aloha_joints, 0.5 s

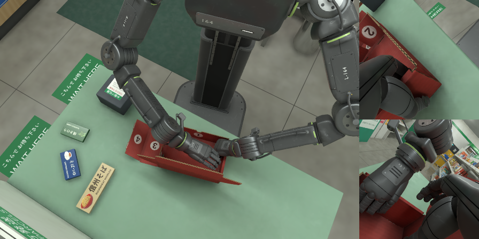R joints 29 26 -60 92 75 -43 -49, 423 45 118, 4 30 -95, 11 95 30, 73, tips 13 -5 104, 18 77 105, 3 84 105, -10 84 102, -24 84 88. L joints 52 40 -102 95 72 -38 -42, 355 113 22, 3 20 -98, 13 97 20, 6, tips 13 -32 103, 16 -52 105, 3 -50 105, -11 -47 102, -23 -48 92. Torso joints 841. Base. Camera 687 18 1080, -36 -10 -93, -29 96 1
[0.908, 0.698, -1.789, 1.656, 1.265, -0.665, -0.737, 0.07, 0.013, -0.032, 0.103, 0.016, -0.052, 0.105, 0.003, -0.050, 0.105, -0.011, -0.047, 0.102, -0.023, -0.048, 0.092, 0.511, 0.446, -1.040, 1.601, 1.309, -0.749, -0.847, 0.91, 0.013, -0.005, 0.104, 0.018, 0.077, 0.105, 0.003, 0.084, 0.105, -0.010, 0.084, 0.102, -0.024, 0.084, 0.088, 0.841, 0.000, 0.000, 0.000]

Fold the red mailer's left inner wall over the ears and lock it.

[0.907, 0.736, -1.771, 1.704, 1.259, -0.647, -0.696, 0.29, 0.013, -0.020, 0.104, 0.016, -0.061, 0.105, 0.003, -0.060, 0.105, -0.011, -0.058, 0.102, -0.023, -0.059, 0.092, 0.562, 0.698, -1.046, 1.858, 1.332, -0.909, -0.990, 0.38, 0.013, 0.018, 0.105, 0.018, 0.058, 0.105, 0.003, 0.060, 0.105, -0.010, 0.061, 0.102, -0.023, 0.065, 0.091, 0.841, 0.000, 0.000, 0.000]
